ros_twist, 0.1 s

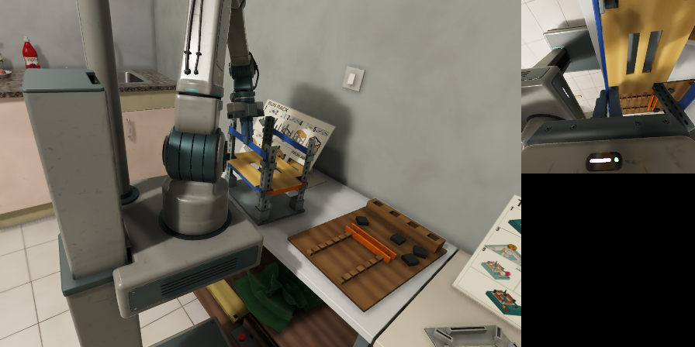R 327 225 256, -1 -34 -94, 100 -1 0, 4. Base. Camera -148 -513 604, 52 71 -47, 83 -54 11

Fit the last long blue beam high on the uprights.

twist: {linear: {x: 0.000, y: 0.003, z: -0.033}, angular: {x: 0.00, y: 0.00, z: 0.00}}
gripper: {position: 0.000}
cmd_vel: {linear: {x: 0.000, y: 0.000}, angular: {z: 0.00}}
